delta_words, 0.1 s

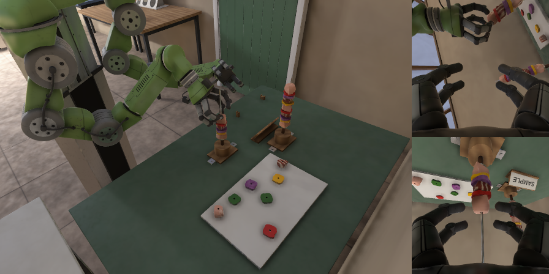R 22 492 682, 62 72 -31, 45 0 89, 48, tips 18 -32 131, 18 32 131, -18 31 130, -18 -31 130. L 60 456 877, 16 -28 -95, 60 79 -13, 60, tips 18 38 139, 18 -38 138, -18 -38 138, -18 38 139. Base. Camera 670, -5 65 76, 100 7 0

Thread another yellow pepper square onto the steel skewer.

R left 40 up 9 near 13 tipaway 1 ccw 7 tipleft 2 close 1t500500500i500500500m500500500r500500500 L right 0 close 1t500500500i500500500m500500500r500500500 B500500500
